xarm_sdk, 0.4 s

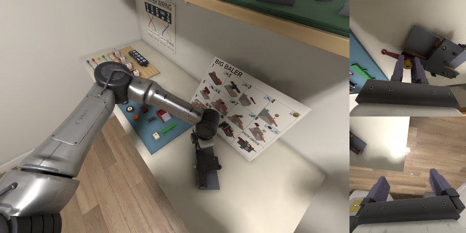R 317 -317 319, 0 0 -100, 0 -100 0, 94. L 486 81 59, 0 0 -100, -68 -74 0, 20. Base. Head 34 54. Camera 221 40 602, 49 33 -81, 55 -83 0
right.set_servo_cartesian([317.0, -317.2, 318.5, -180.0, 0.0, 0.0])
right.set_gripper_position(850)
left.set_servo_cartesian([486.1, 81.4, 59.2, 180.0, -0.1, -42.5])
left.set_gripper_position(180)
base.move(0.0, 0.0, 0.0)
head.move(33.6, 53.9)

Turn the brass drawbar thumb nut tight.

right.set_servo_cartesian([317.0, -317.2, 318.1, -180.0, 0.0, 0.0])
left.set_servo_cartesian([486.2, 81.2, 59.1, 180.0, -0.1, -94.1])
left.set_gripper_position(130)
base.move(0.0, -0.1, 0.0)
